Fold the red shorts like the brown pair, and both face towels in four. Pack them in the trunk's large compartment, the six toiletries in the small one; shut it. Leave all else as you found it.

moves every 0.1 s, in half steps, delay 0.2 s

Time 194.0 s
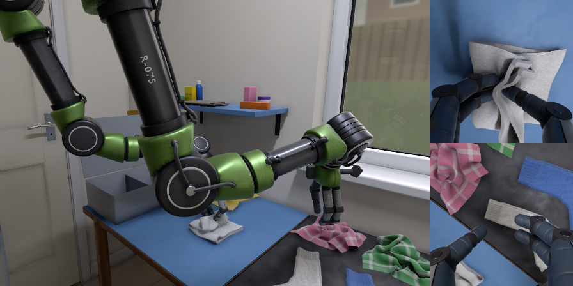C513 R567581406505600507507507400035t500474646i512526647m488525647e485541357 L499610454504600496570495428005t500509640i512488644m488487644e407538434

L502502494t500481490i500518492
L502502494m500518492
L504502495m500518492
L504502495t500481490
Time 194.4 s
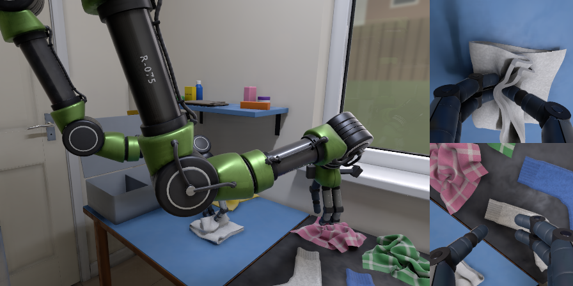C513 R567581406505600507507507400035t500474646i512526647m488525647e485541357 L500610453504600496570495428004t500509641i512489644m488488644e407538434

L504502495
L502502494
L502502494
Lm500519492
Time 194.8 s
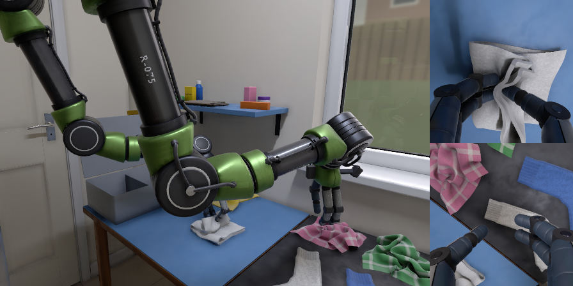C513 R567581406505600507507507400035t500474646i512526647m488525647e485541357 L501610453504600497570495428004t500509641i512489644m488488644e408538434

Li500518492
hold
hold
L500490497505500504500t500480489
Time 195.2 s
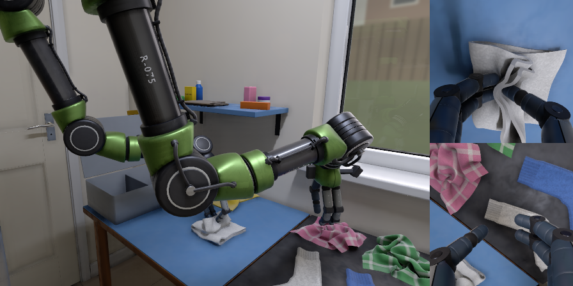C513 R567581406505600507507507400035t500474646i512526647m488525647e485541357 L501610452504600497570495428004t500509641i512489644m488488644e408538434

L501480496510500510500i500518492
L502470494515500517500
L503466493518500519500i500518492
L503466490521500522500
L504472488524500522500m500519491
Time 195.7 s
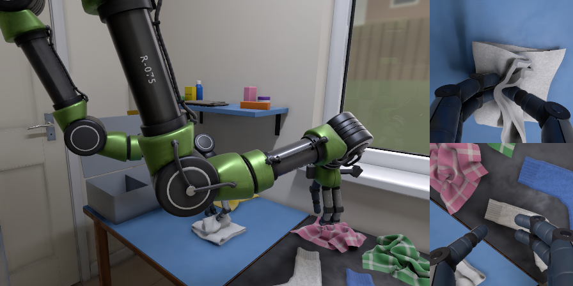C513 R568581406505600507507507400035t500474646i512526647m488525647e485541357 L501608452498600501570502428003t500509641i512489644m488489645e410537433

L508476484527500524500
L512480482528498526500i500519491
L517484475528498526500
L519488474528498526500
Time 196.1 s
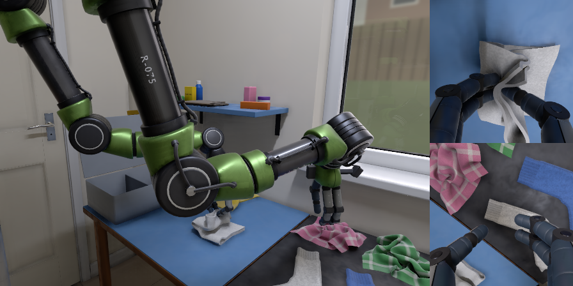C513 R568581406505600507507507400035t500474646i512526647m488525647e485541357 L502604450486598514568520430002t500508641i512489645m488489645e416535431

L518494471529500524500t500480489
L517500473531500522500
L516508474529498521500
L516516474528498520500
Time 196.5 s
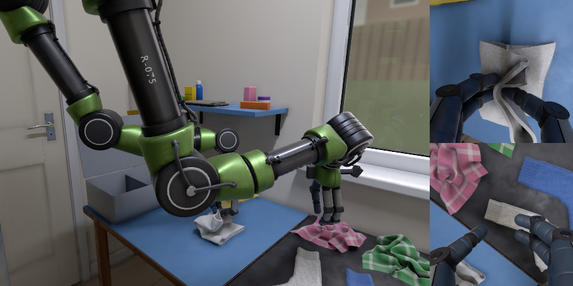C513 R568581406505600507507507400035t500474646i512526647m488525647e485541357 L505602447473593526565538434002t500508641i512489645m488489645e424532429

L515520476526498519500m500520491
L512522479523500516500
L507514485517500511500i500520490
Lm500520490
